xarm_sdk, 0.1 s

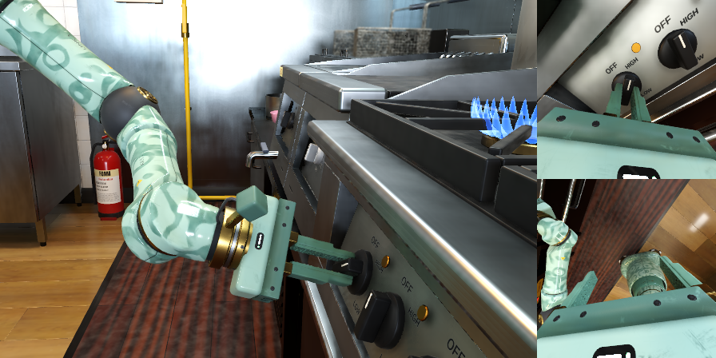R 469 75 975, 0 0 -100, 0 -100 0, 110. L 683 410 742, 68 67 -28, 27 -60 -75, 16. Camera 915 -8 990, -61 74 -29, 77 64 2
right.set_servo_cartesian([469.0, 75.3, 974.9, 180.0, 0.1, 0.0])
right.set_gripper_position(850)
left.set_servo_cartesian([683.0, 409.8, 741.7, -110.7, -36.4, -32.9])
left.set_gripper_position(124)

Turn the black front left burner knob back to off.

right.set_servo_cartesian([469.0, 75.5, 974.9, 180.0, 0.0, 0.0])
left.set_servo_cartesian([683.6, 409.8, 742.9, -121.8, -56.4, -18.4])
left.set_gripper_position(0)
